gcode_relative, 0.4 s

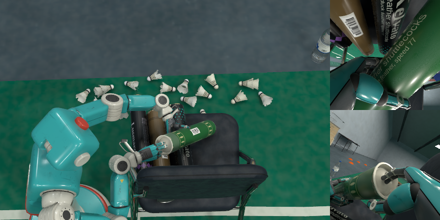R 402 113 700, 54 48 -69, 78 2 62, 38, tips 10 5 82, 14 53 82, 3 54 82, -6 26 43, -14 26 40. L 507 195 592, 79 -60 14, 35 63 69, 63, tips 12 8 81, 15 -66 83, 4 -65 84, -8 -65 81, -18 -68 68. Camera 355 -480 2087, 5 47 -88, 100 -6 2

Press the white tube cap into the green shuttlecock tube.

T1 G91 G1 X-9.4 Y-7.7 Z4.6 A0.0 B0.2 C0.3 S43.0
T1 M100 (index) 1.4 1.0 0.1
T1 M100 (middle) 0.6 1.0 -0.1
T2 G91 G1 X1.4 Y0.4 Z-1.2 A0.0 B0.0 C0.0 S48.3
T2 M100 (little) 0.0 1.4 0.5
